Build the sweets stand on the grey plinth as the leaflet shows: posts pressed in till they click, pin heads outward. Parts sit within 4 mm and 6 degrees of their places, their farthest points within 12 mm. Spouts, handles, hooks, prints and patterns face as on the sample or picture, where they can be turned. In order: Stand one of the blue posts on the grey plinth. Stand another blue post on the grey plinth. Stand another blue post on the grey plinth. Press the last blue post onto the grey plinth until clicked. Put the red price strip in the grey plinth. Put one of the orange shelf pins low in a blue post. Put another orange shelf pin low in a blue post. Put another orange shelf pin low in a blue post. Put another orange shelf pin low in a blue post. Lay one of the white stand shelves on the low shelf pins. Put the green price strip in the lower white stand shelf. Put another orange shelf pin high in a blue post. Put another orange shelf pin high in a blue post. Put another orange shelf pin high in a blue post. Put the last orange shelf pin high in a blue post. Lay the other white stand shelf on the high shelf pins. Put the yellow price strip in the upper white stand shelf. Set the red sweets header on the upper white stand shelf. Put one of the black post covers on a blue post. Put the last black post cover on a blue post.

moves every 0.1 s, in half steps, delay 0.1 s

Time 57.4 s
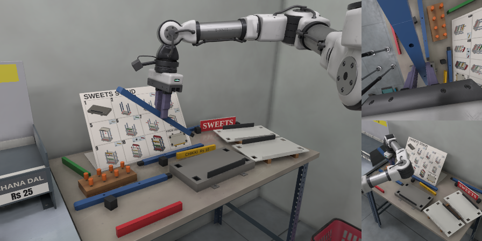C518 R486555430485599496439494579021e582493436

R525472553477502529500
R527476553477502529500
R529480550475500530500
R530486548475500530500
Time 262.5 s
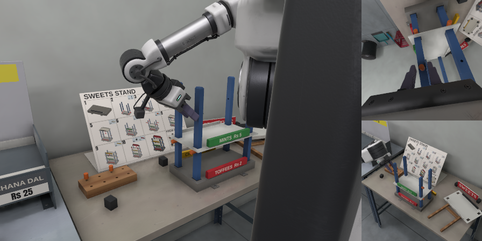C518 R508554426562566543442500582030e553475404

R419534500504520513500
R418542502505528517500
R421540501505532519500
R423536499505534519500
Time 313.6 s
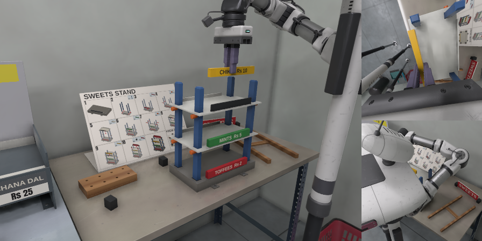C518 R537525443500600499444501583011e598480509

R503558497
R500538500
R500520500
R500508500
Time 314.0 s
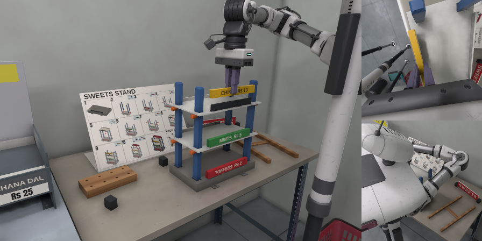C518 R538541442499600499443500582011e597485511

R500502500
hold
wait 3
R500502500
R498506501502500499500
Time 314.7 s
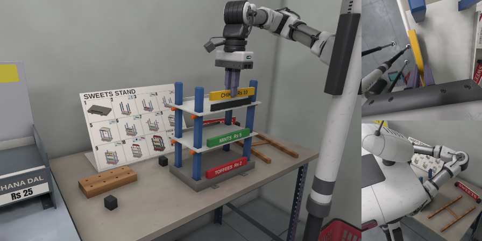C518 R538542441499600499443500582011e596485511

R498510501
R498510501
R500510500
R500510500
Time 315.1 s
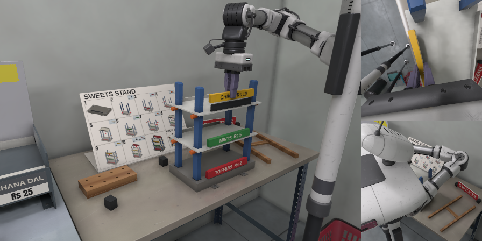C518 R538544442499600500443499582011e596485511

R500510500
R500510500
R500510500
R500512500
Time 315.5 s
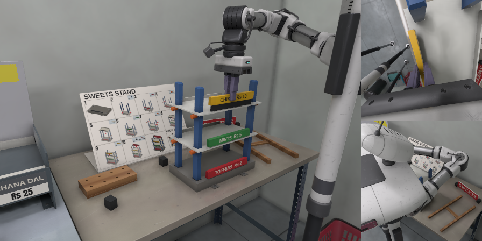C518 R538546442499600500443499582011e595486511

R500514500
R500514500
R500514500
R500514500
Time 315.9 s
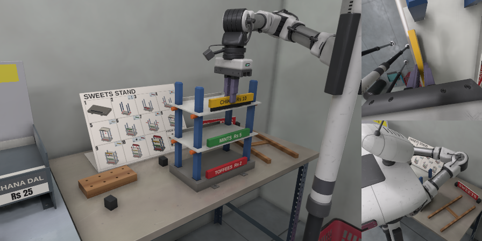C518 R538547441499600500443499582011e595487511

R500516500
R500516500
R500516500
R500514500
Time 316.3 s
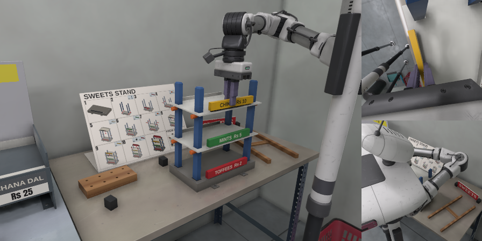C518 R538550441499600500443499582011e595488511

hold
R499504502
R499500502
R499496502
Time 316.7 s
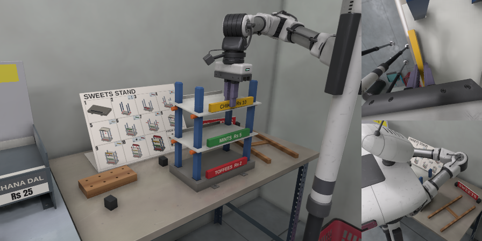C518 R538550441499600501442499582011e594488511

R500494500
hold
hold
hold
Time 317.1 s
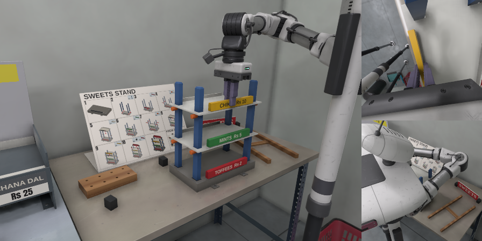C518 R538550441499600500443499582011e595488511

hold
R500500500500500500519
hold
hold
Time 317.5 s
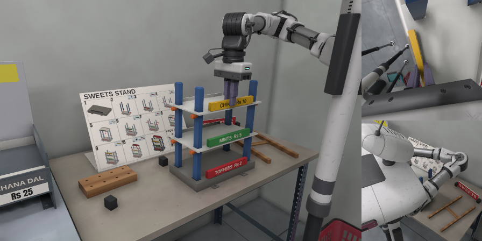C518 R538550441499600500443499582011e595487511

hold
hold
hold
hold
R500486500
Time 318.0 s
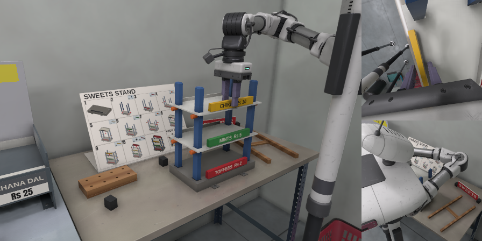C518 R538550441499600500443499582030e595487511

R500466500
R501442512
R506428529
R511426555
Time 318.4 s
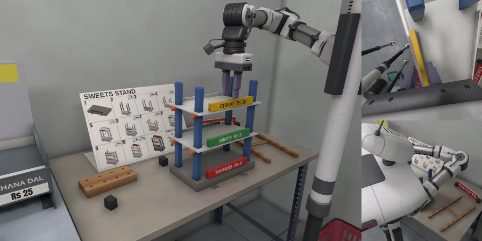C518 R538541443499600500443499582030e596485511

R515432575500502500500
R515444591500504500500
R516454601500506500500e572512519
R513466606e566522519
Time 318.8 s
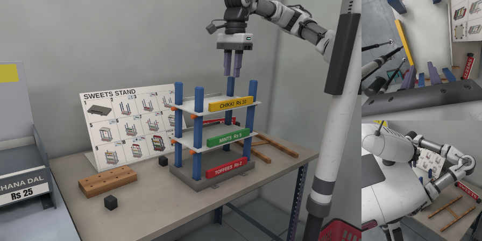C518 R541528459499600500444499583030e609483514

R510476609499504498500
R506492610499506498500
R502506612502506499500
R495522609502506499500e542504503
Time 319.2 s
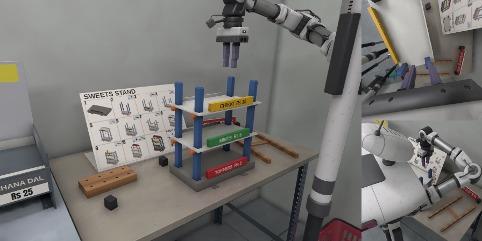C518 R543524481500600499447500585030e622487517

R490536605e533496499
R484548600500504500500
R483558594501506502500
R482564592
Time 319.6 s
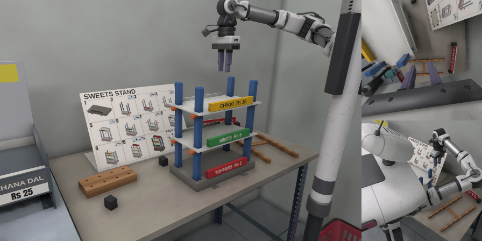C518 R541532502500600499450501587030e628489518

R483568590502506499500
R485568589
R489568588502504499500
R497562592501504502500
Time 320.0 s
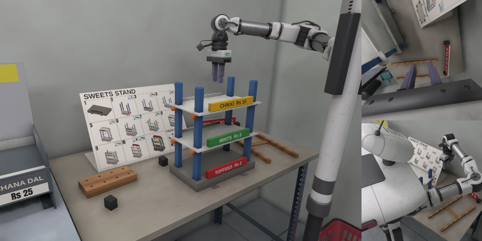C518 R539546521500600500453500588030e628497520

R502554597501506502500
R511546601501506502500
R520542600502506499500
R528544600
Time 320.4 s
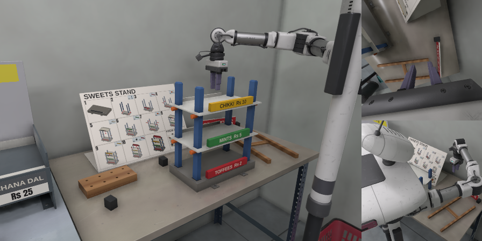C518 R540556538500600499456500590030e628503521

R529550596500504500500
R528564586501506502500
R526578572
R524592556502504499500
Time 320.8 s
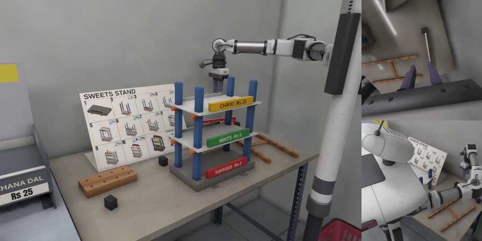C518 R546566557500600499459501591030e628509521

R517600539502504499500
R511596524
R506582513501502502500
R502560506
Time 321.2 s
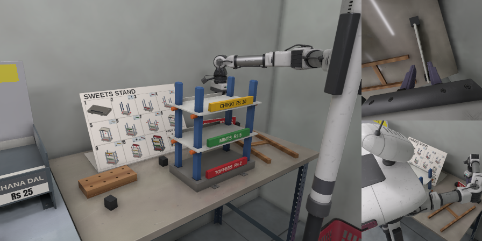C518 R550587566500600500462500592030e628519521

R501540502
R500522500
R500510500
R500504500
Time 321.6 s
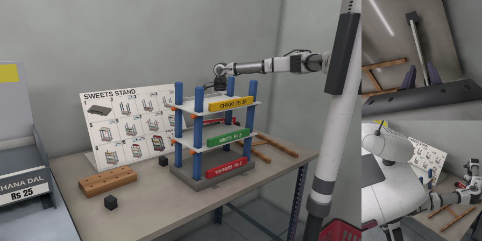C518 R551595566500600500462500592030e627523521

hold
R500500500
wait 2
R501512502501502498500
R501526502
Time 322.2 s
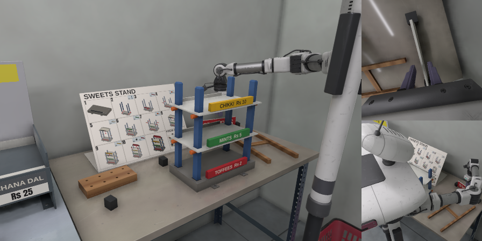C518 R551595566499600500462500592030e627524521

R502536499
R502538499
R500534500
R498526501
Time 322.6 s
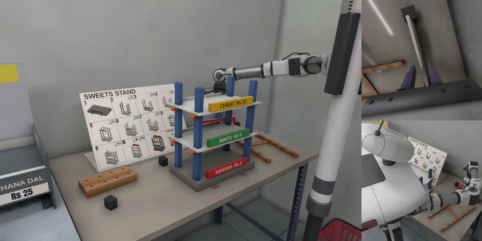C518 R551602567501600500463500593030e626527521

R500518500
R502514499
hold
hold
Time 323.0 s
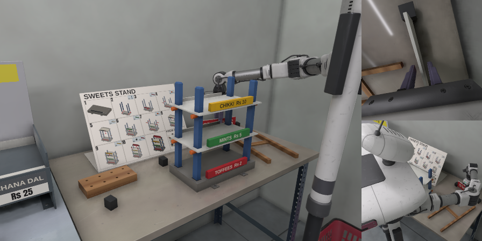C518 R551606567501600500463500593030e626529520

hold
R500500500500500500470
hold
hold
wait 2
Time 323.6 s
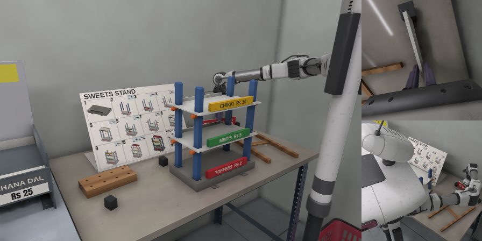C518 R551606567501600500463500593008e626529520

hold
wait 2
R500478500
R502454501
R512426505
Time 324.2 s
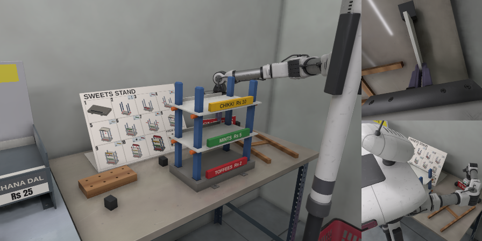C518 R551604567501600501463500593005e626528520

R522412506500502500500
R543404511
R560404514500504500500e556458499
R576410518498504501500
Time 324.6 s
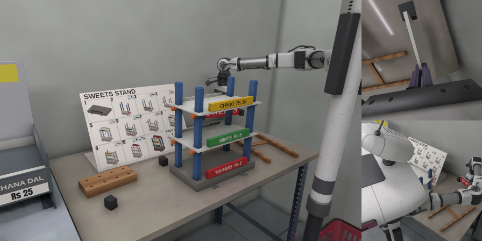C518 R555589568501600501463499593005e632520521

R584418518498506501500
R588424519
R591426520500504500500
R591426520500504500500
